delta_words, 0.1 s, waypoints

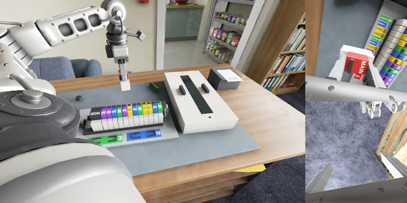R 430 111 -183, 0 100 0, -66 0 75, 110. L -116 263 479, 0 100 0, 28 0 -96, 42. Base. Head 49 40. Camera 411, 0 64 77, 100 0 0

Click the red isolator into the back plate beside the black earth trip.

R right 0 L left 18 up 5 near 24 cw 1 close 13 B500500500 E500500
